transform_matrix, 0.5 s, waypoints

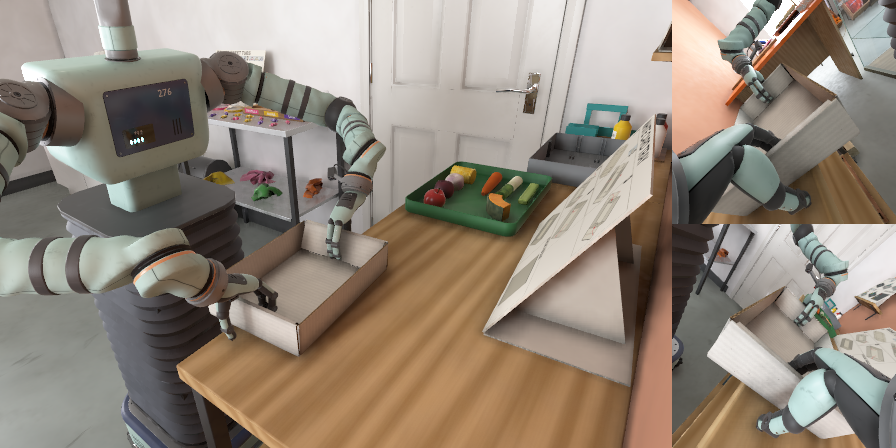R 507 -150 880, 1 7 -100, 11 99 7, 52, tips 13 7 105, 18 72 106, 3 72 106. L 491 120 881, 2 -7 -100, -22 97 -7, 52, tips 12 -7 105, 18 -71 105, 3 -73 105. Base. Camera 951 -472 1315, -55 70 -45, 80 60 -4
right matrix: -0.993 0.114 0.008 0.507 0.115 0.991 0.068 -0.150 0.000 0.069 -0.998 0.880; gripper: 0.052; thumb: 0.013 0.007 0.105; index: 0.018 0.072 0.106; middle: 0.003 0.072 0.106
left matrix: -0.976 -0.218 0.016 0.491 -0.219 0.974 -0.067 0.120 -0.001 -0.069 -0.998 0.881; gripper: 0.052; thumb: 0.012 -0.007 0.105; index: 0.018 -0.071 0.105; middle: 0.003 -0.073 0.105
base: 0.000 0.000 0.000

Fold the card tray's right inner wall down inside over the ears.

right matrix: -0.993 0.120 -0.016 0.510 0.121 0.984 -0.132 -0.183 0.000 -0.133 -0.991 0.885; gripper: 0.049; index: 0.017 0.071 0.105; middle: 0.003 0.067 0.104
left matrix: -0.975 -0.222 -0.027 0.490 -0.224 0.965 0.133 0.151 -0.003 0.136 -0.991 0.885; gripper: 0.048; index: 0.017 -0.067 0.106; middle: 0.003 -0.067 0.105
